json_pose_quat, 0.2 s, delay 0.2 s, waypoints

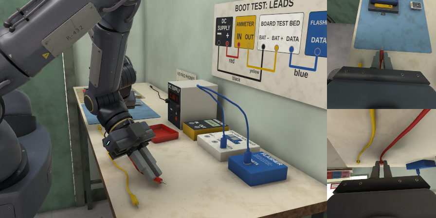R 394 -173 27, 38 -66 -65, 87 48 1, 10. L 396 287 32, 1 67 -75, 100 -1 0, 10. Base. Camera 215 -754 341, 32 91 -26, 94 -33 0
{"right": {"position": [0.394, -0.173, 0.027], "rotation": [0.363, 0.464, 0.781, -0.207], "gripper": 0.010}, "left": {"position": [0.396, 0.287, 0.032], "rotation": [0.251, -0.666, -0.656, -0.253], "gripper": 0.010}, "base": [0.000, 0.000, 0.000]}

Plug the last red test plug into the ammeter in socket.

{"right": {"position": [0.420, -0.129, 0.057], "rotation": [0.337, 0.507, 0.789, -0.087], "gripper": 0.000}, "left": {"position": [0.402, 0.275, 0.082], "rotation": [0.215, -0.711, -0.613, -0.270], "gripper": 0.000}}
